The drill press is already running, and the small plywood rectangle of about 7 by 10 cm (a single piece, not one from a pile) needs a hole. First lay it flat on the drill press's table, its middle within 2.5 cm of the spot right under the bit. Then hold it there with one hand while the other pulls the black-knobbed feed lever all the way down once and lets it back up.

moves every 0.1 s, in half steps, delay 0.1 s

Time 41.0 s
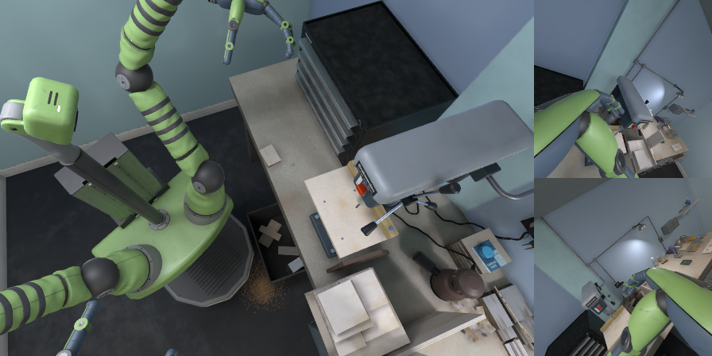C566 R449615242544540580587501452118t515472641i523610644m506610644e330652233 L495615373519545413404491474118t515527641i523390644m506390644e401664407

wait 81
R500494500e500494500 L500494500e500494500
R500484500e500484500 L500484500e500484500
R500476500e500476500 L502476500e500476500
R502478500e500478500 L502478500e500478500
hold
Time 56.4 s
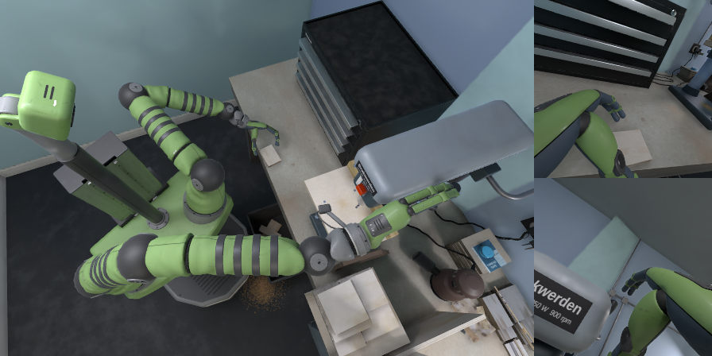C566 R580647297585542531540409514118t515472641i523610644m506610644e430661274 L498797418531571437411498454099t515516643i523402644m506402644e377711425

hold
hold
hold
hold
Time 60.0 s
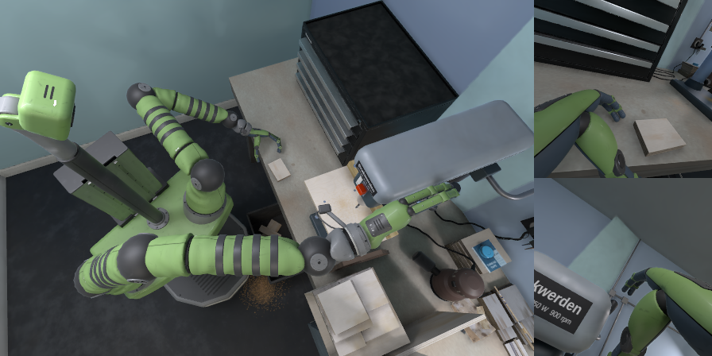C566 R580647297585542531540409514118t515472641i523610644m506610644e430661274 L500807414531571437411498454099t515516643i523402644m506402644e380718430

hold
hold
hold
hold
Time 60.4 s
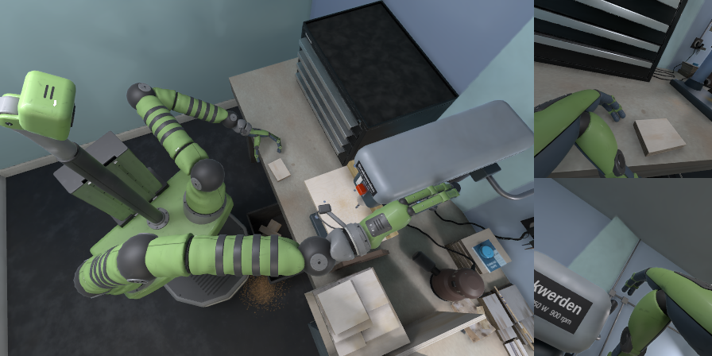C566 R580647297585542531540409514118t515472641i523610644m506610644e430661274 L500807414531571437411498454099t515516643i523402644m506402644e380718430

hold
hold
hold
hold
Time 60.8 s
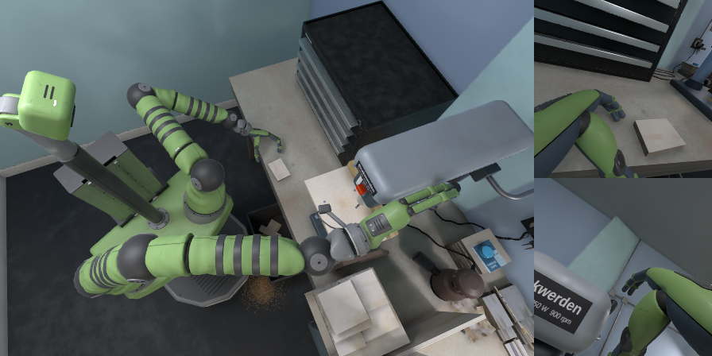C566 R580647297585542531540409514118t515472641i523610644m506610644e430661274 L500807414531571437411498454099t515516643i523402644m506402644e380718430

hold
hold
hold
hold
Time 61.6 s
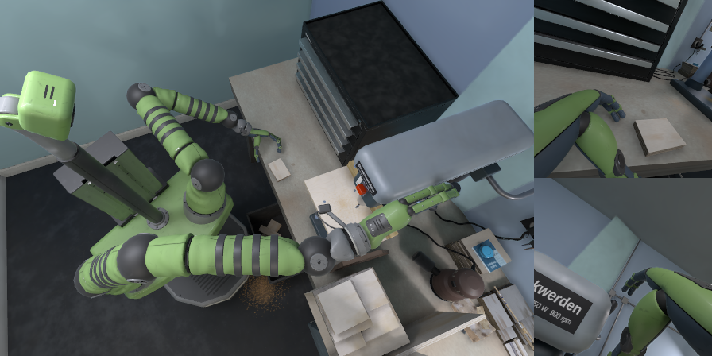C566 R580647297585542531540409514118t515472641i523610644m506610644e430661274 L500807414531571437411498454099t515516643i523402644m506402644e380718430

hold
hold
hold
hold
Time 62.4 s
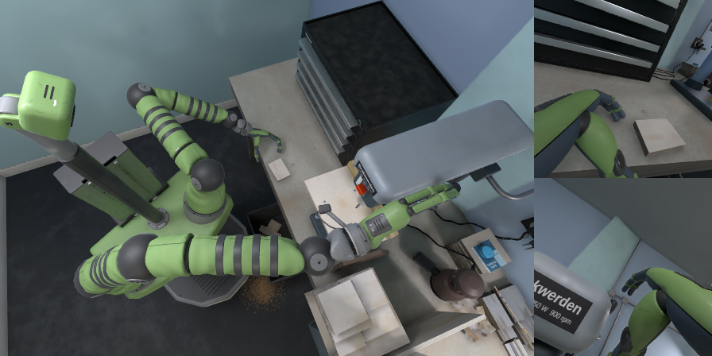C566 R580647297585542531540409514118t515472641i523610644m506610644e430661274 L500807414531571437411498454099t515516643i523402644m506402644e380718430

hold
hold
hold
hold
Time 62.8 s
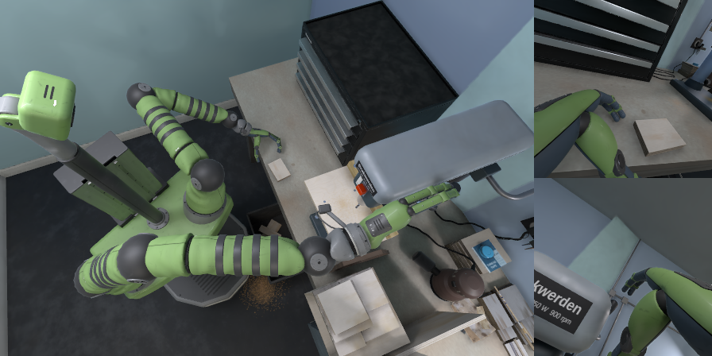C566 R580647297585542531540409514118t515472641i523610644m506610644e430661274 L500807414531571437411498454099t515516643i523402644m506402644e380718430

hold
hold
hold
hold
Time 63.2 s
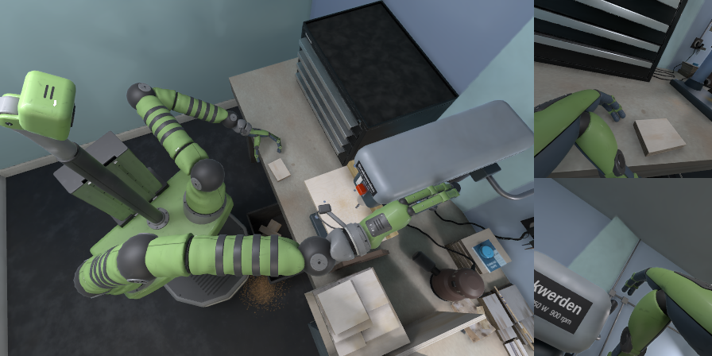C566 R580647297585542531540409514118t515472641i523610644m506610644e430661274 L500807414531571437411498454099t515516643i523402644m506402644e380718430

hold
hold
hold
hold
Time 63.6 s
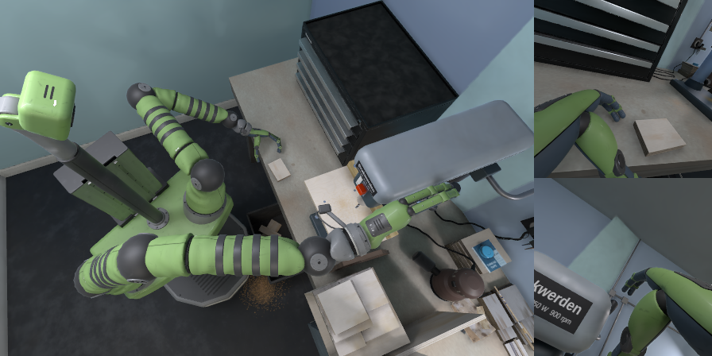C566 R580647297585542531540409514118t515472641i523610644m506610644e430661274 L500807414531571437411498454099t515516643i523402644m506402644e380718430

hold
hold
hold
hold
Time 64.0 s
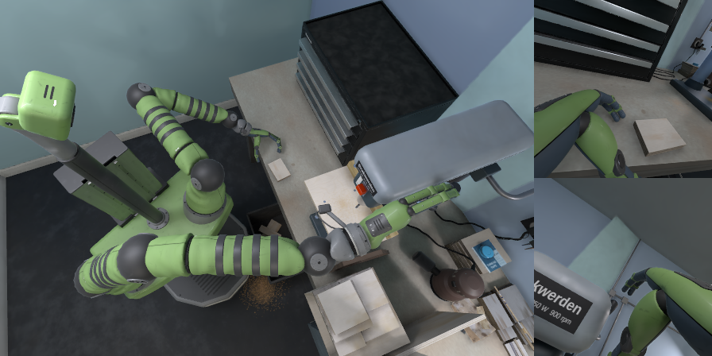C566 R580647297585542531540409514118t515472641i523610644m506610644e430661274 L500807414531571437411498454099t515516643i523402644m506402644e380718430

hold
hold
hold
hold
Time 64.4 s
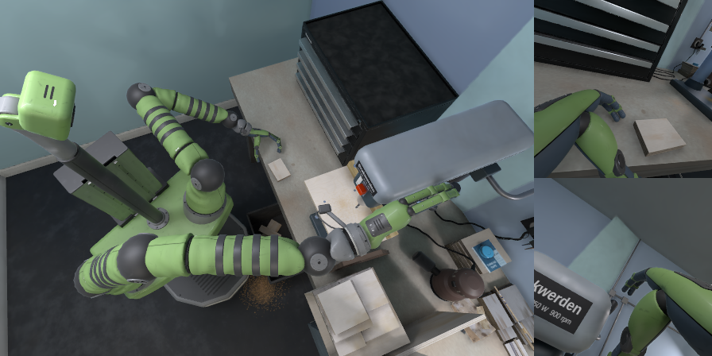C566 R580647297585542531540409514118t515472641i523610644m506610644e430661274 L500807414531571437411498454099t515516643i523402644m506402644e380718430

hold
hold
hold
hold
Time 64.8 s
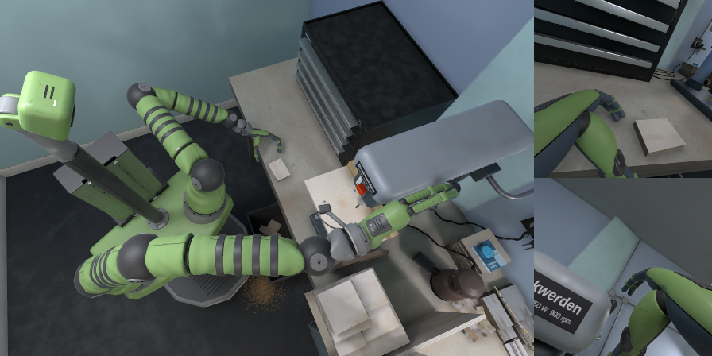C566 R580647297585542531540409514118t515472641i523610644m506610644e430661274 L500807414531571437411498454099t515516643i523402644m506402644e380718430

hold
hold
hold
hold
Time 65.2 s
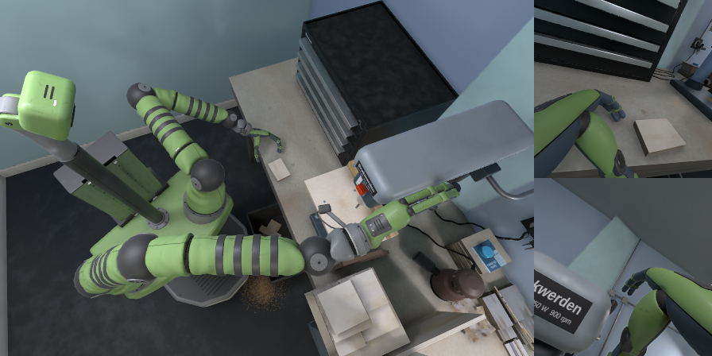C566 R580647297585542531540409514118t515472641i523610644m506610644e430661274 L500807414531571437411498454099t515516643i523402644m506402644e380718430

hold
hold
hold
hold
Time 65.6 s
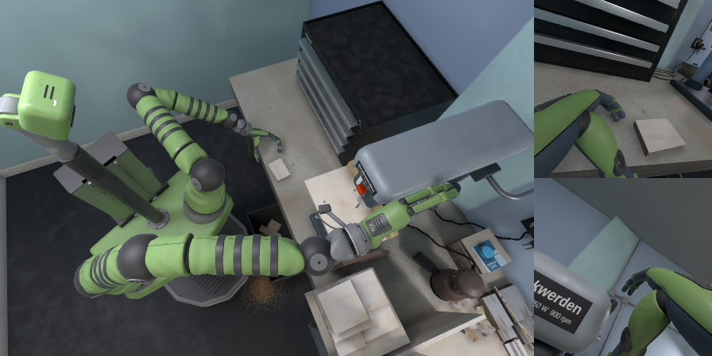C566 R580647297585542531540409514118t515472641i523610644m506610644e430661274 L500807414531571437411498454099t515516643i523402644m506402644e380718430

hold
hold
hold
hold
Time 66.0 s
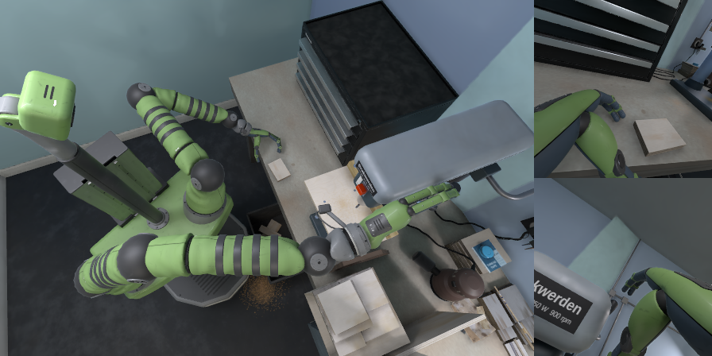C566 R580647297585542531540409514118t515472641i523610644m506610644e430661274 L500807414531571437411498454099t515516643i523402644m506402644e380718430

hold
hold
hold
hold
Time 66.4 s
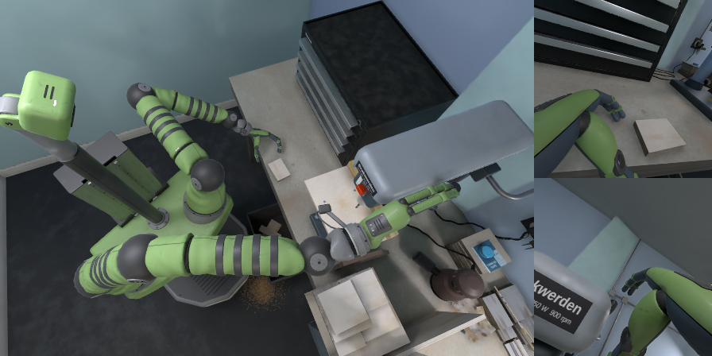C566 R580647297585542531540409514118t515472641i523610644m506610644e430661274 L500807414531571437411498454099t515516643i523402644m506402644e380718430

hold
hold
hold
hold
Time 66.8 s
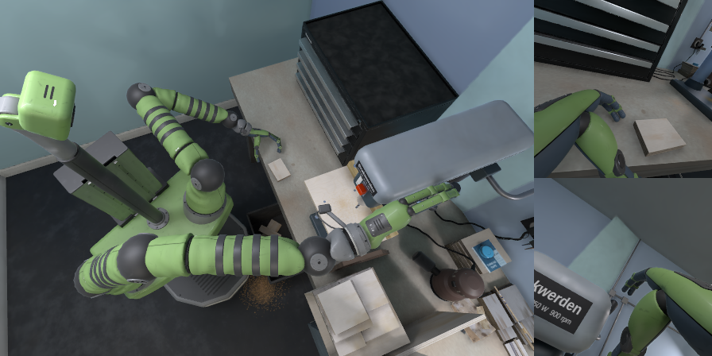C566 R580647297585542531540409514118t515472641i523610644m506610644e430661274 L500807414531571437411498454099t515516643i523402644m506402644e380718430

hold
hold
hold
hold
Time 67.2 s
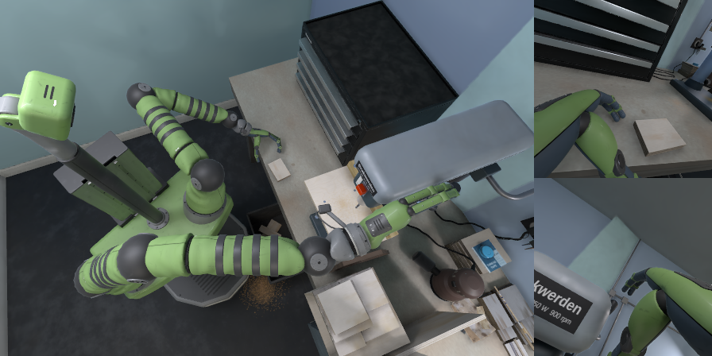C566 R580647297585542531540409514118t515472641i523610644m506610644e430661274 L500807414531571437411498454099t515516643i523402644m506402644e380718430

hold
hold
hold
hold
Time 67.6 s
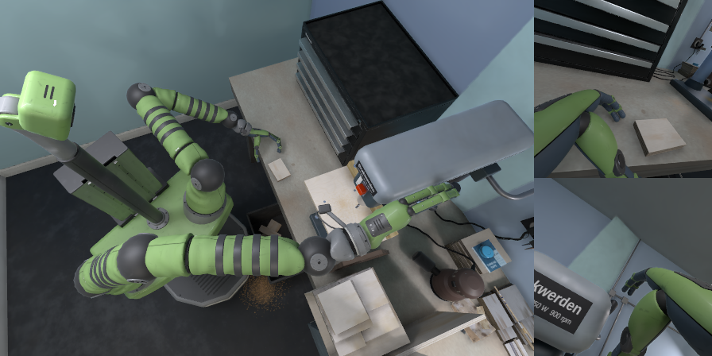C566 R580647297585542531540409514118t515472641i523610644m506610644e430661274 L500807414531571437411498454099t515516643i523402644m506402644e380718430

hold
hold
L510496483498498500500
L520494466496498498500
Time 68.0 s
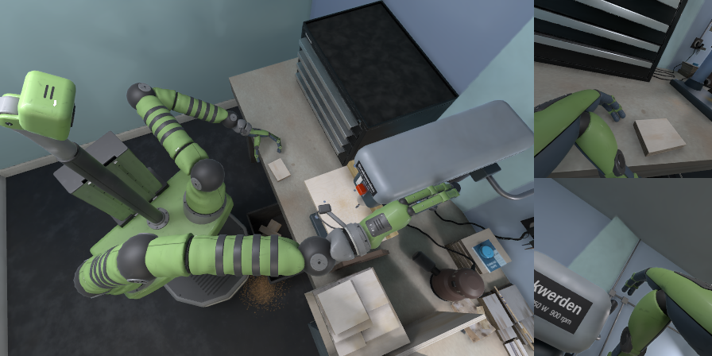C566 R580647297585542531540409514118t515472641i523610644m506610644e430661274 L500807414531571437411498454099t515516643i523402644m506402644e380718430

L533494445492498497500
L536496434493500495500
L539498426493500495500
L537502428495500495500
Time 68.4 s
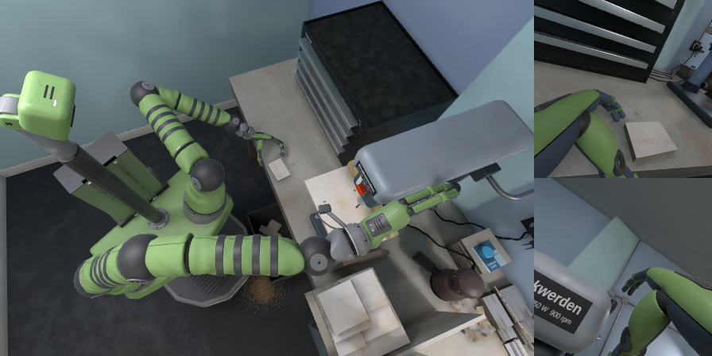C566 R580647297585542531540409514118t515472641i523610644m506610644e430661274 L505807406533568434411498454099t515516643i523402644m506402644e385718434

L530504437
L520504452
L512502469
hold
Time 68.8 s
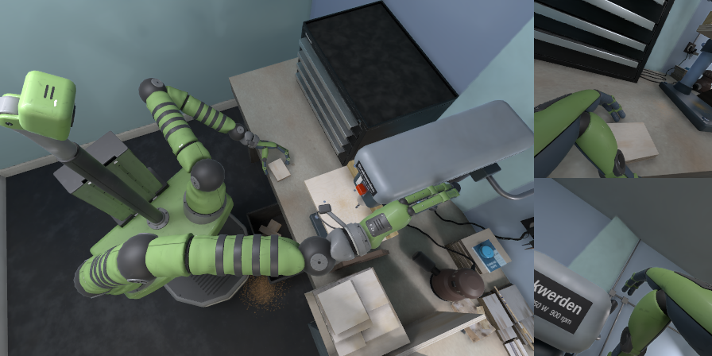C566 R580647297585542531540409514118t515472641i523610644m506610644e430661274 L510807396534566433411498454099t515516643i523402644m506402644e391719438

L501498494
hold
hold
hold
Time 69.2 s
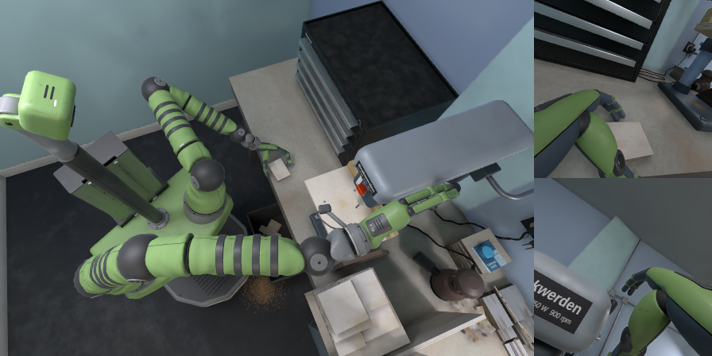C566 R580647297585542531540409514118t515472641i523610644m506610644e430661274 L511807395534566433411498454099t515516643i523402644m506402644e391719439

hold
hold
hold
hold
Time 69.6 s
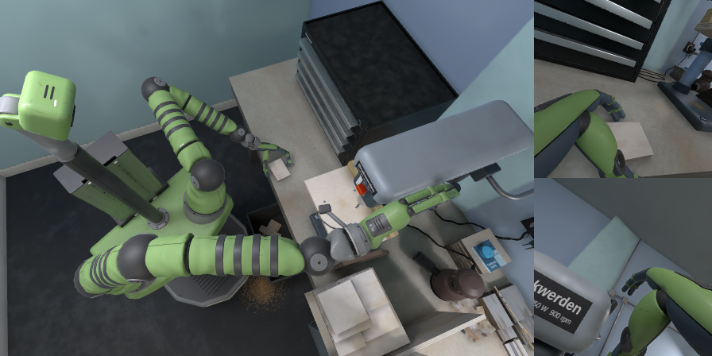C566 R580647297585542531540409514118t515472641i523610644m506610644e430661274 L511807395534566433411499454099t515516643i523402644m506402644e391719439

hold
hold
hold
Lt499498501m500507500
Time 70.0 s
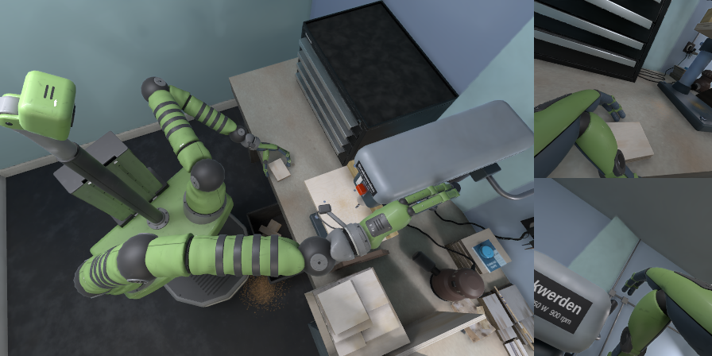C566 R580647297585542531540409514118t515472641i523610644m506610644e430661274 L511807395534566433411499454099t515516643i523402644m506402644e391719439

Lt496498501
Lt494498501m500507500
Lt494498501m500504500
Lt497490502
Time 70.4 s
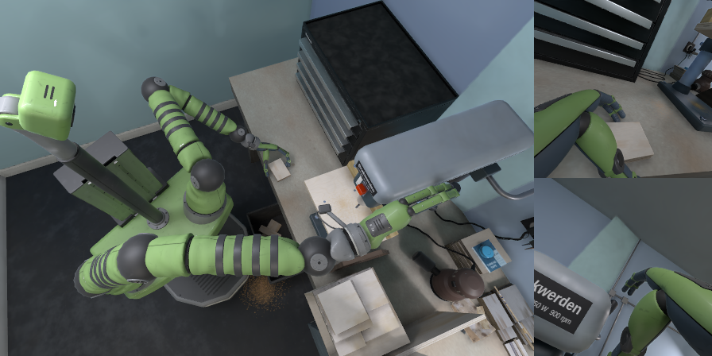C566 R580647297585542531540409514118t515472641i523610644m506610644e430661274 L511807395534566433411499454093t510514644i523402644m506410644e391719439

Lt500489503
Lt501489503
Lt502486503
Lt502486502
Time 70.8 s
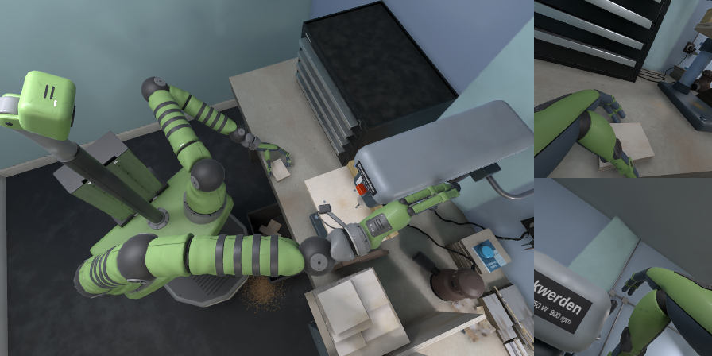C566 R580647297585542531540409514118t515472641i523610644m506610644e430661274 L511807395534566433411499454079t509501648i523402644m506411644e391719439

Lt502486501
Lt502486501
Lm500503500
Lt501490501m500507499
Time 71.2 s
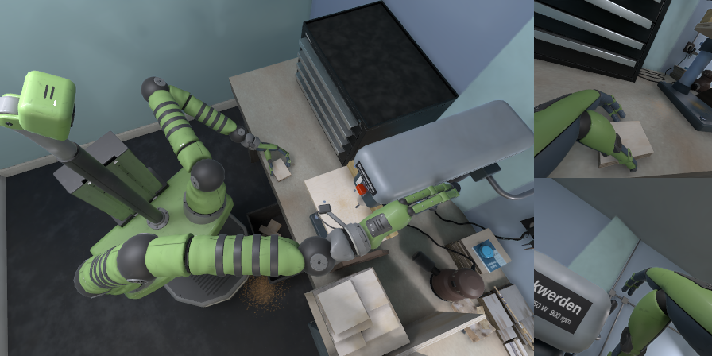C566 R580647297585542531540409514118t515472641i523610644m506610644e430661274 L511807395534566433411499454070t511489649i523402644m506407644e391719439

Lm501507499
hold
Lt499492500
hold
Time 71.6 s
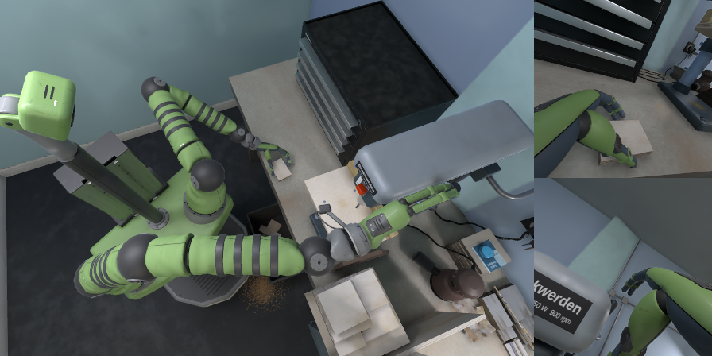C566 R580647297585542531540409514118t515472641i523610644m506610644e430661274 L511807395534566433411499454068t512488650i523402644m507406644e391719439

hold
hold
hold
hold
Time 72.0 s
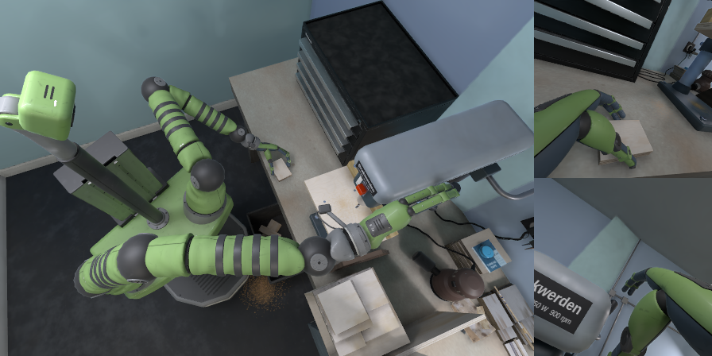C566 R580647297585542531540409514118t515472641i523610644m506610644e430661274 L511807395534566433411498454069t511488649i523402644m507406644e391719439

L502486500
L510468503
L523440511
L538418519
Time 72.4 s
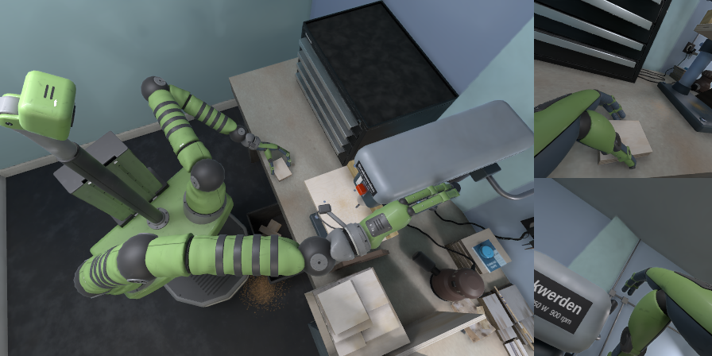C566 R580647297585542531540409514118t515472641i523610644m506610644e430661274 L512805396534566433411498454069t510488649i523402644m507406644e392716439

L552396524498502500500
L562382523498504500500
L566374520498506500500
L567370514498506498500
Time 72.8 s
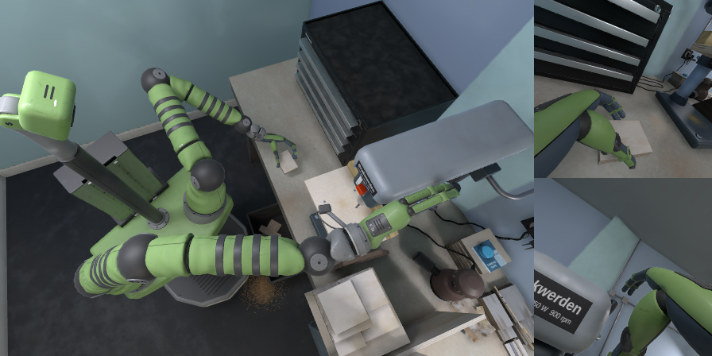C566 R580647297585542531540409514118t515472641i523610644m506610644e430661274 L520789400533566432411498455069t510488649i523402644m507406644e399702438

L562366503498506498500
L557364493496506498500
L549362478496506498500
L542364467496506498500
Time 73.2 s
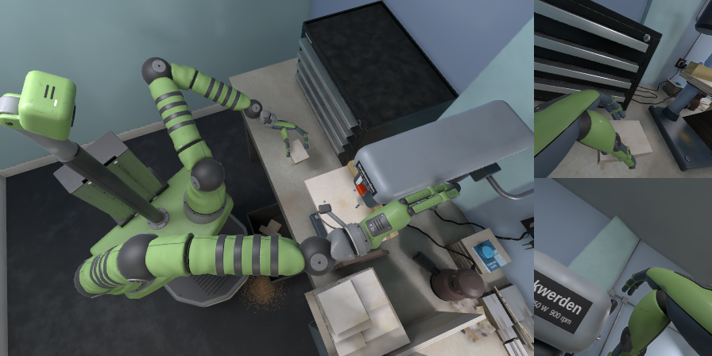C566 R580647297585542531540409514118t515472641i523610644m506610644e430661274 L529770401531565431409498458069t510488649i523402644m507406644e404692436

L536364454498506498500
L532366447498508498500
L533368439498508498500
L534374432498508498500
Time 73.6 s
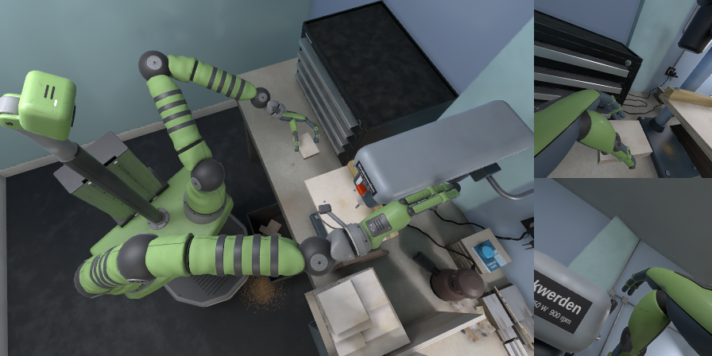C566 R580647297585542531540409514118t515472641i523610644m506610644e430661274 L536746393528564429408498462069t510488649i523402644m507406644e408677427

L536390420500506500500
L535406411502506500500
L528432419
L522452434502504500500
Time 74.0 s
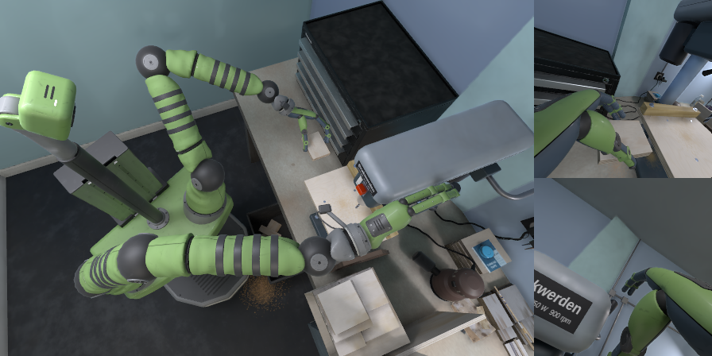C566 R580647297585542531540409514118t515472641i523610644m506610644e430661274 L542728381526565428406498465069t510488649i523402644m507406644e413665420

L511474459
L504486480
hold
hold
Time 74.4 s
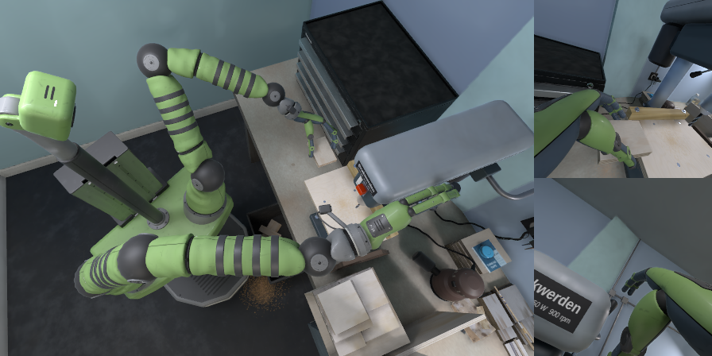C566 R581648297585542531540409514118t515472641i523610644m506610644e430661274 L545724374524566429406498466069t510488649i523402644m507406644e415662417

hold
hold
hold
L496498500
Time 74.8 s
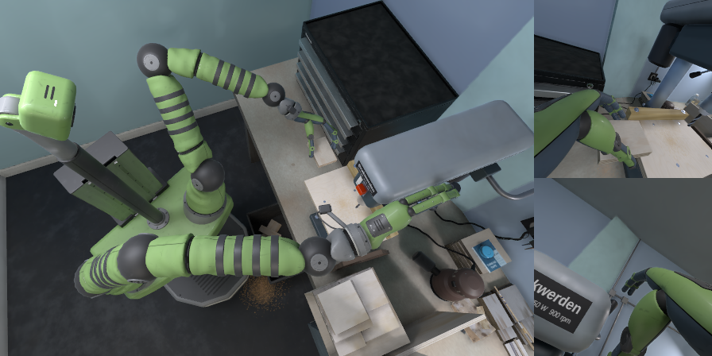C566 R581647297585542531540409514118t515472641i523610644m506610644e430661274 L545724374525565428406498466069t510488649i523402644m507406644e415662417

hold
hold
hold
hold
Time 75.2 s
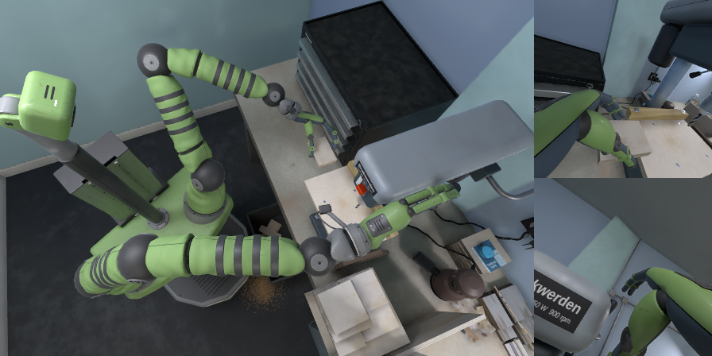C566 R580647297585542531540409514118t515472641i523610644m506610644e430661274 L545724374525565428406498466069t510488649i523402644m507406644e415663417

hold
hold
hold
hold
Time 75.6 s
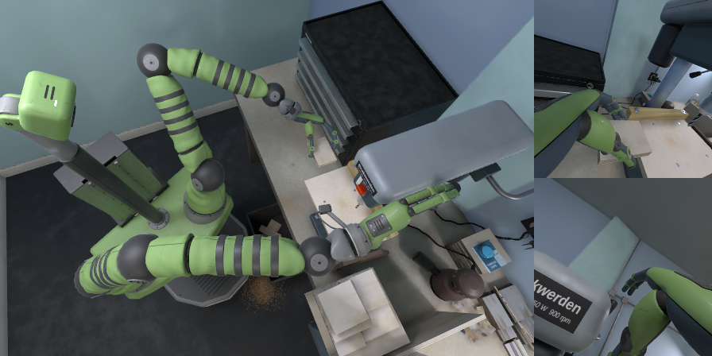C566 R581647297585542531540409514118t515472641i523610644m506610644e430661274 L545724374525565428406498466069t510488649i523402644m507406644e415663417

hold
hold
hold
hold
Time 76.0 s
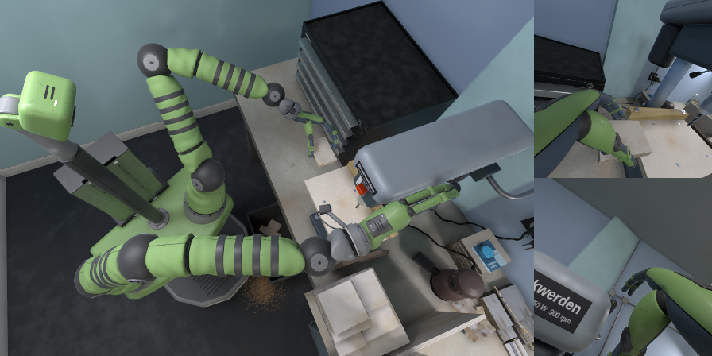C566 R581647297585542531540409514118t515472641i523610644m506610644e430661274 L545724374525565428406498466069t510488649i523402644m507406644e415663417

hold
hold
hold
hold
